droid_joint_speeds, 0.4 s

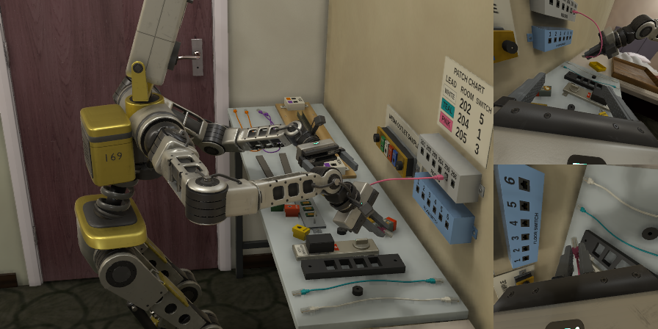R joints 58 96 -62 106 74 -43 -90, 476 -501 133, 71 -8 -70, -68 -36 -64, 12. L joints 53 -3 -49 69 -87 43 -53, 504 -220 157, 10 -98 -15, -100 -10 0, 110. Torso joints 334. Base. Camera -308 -1661 939, 32 85 -42, 93 -36 0

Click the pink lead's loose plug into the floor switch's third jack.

[-0.04, -0.16, 0.13, 0.01, -0.44, 0.13, -1.25, 1.00, 0.00, 0.00, 0.00, 0.00, 0.00, 0.00, 0.00, 0.00, 0.000, 0.000, 0.000, 0.000]
